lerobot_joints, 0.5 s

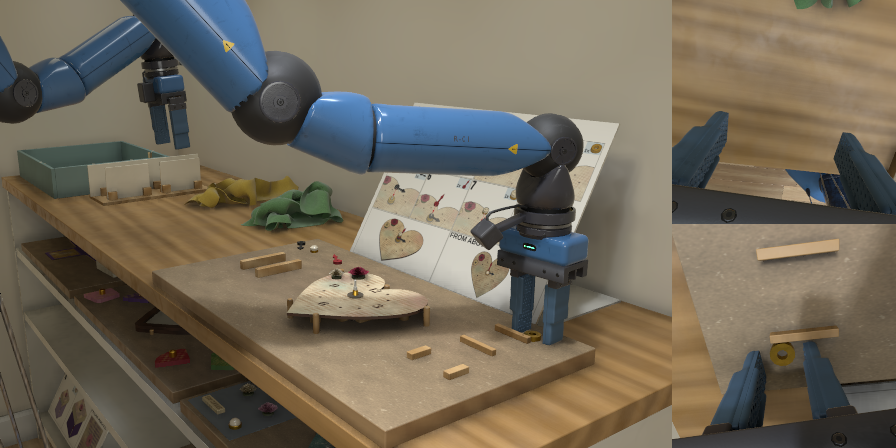R joints 42 33 52 0 -85 -28, 482 -583 35, 0 0 -100, 25 97 0, 35. L joints 1 29 88 3 -113 160, 601 212 192, 7 -5 -100, -35 -94 3, 94. Torso joints 780. Base. Camera -329 -886 384, 77 58 -25, 60 -80 -1
{"right_j1.pos": 42.5, "right_j2.pos": 33.3, "right_j3.pos": 52.0, "right_j4.pos": 0.1, "right_j5.pos": -85.3, "right_j6.pos": -28.2, "right_grip.pos": 37, "left_j1.pos": 0.9, "left_j2.pos": 28.7, "left_j3.pos": 88.2, "left_j4.pos": 3.2, "left_j5.pos": -113.2, "left_j6.pos": 160.3, "left_grip.pos": 100, "t1.pos": 779.6, "forward.pos": 0.0, "left.pos": 0.0, "turn_left.pos": 0.0}

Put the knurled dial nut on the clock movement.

{"right_j1.pos": 42.5, "right_j2.pos": 33.3, "right_j3.pos": 52.1, "right_j4.pos": 0.1, "right_j5.pos": -85.4, "right_j6.pos": -28.3, "right_grip.pos": 16, "left_j1.pos": 0.9, "left_j2.pos": 28.7, "left_j3.pos": 88.2, "left_j4.pos": 3.2, "left_j5.pos": -113.2, "left_j6.pos": 160.3, "left_grip.pos": 100, "t1.pos": 779.6, "forward.pos": 0.0, "left.pos": -0.1, "turn_left.pos": 0.0}
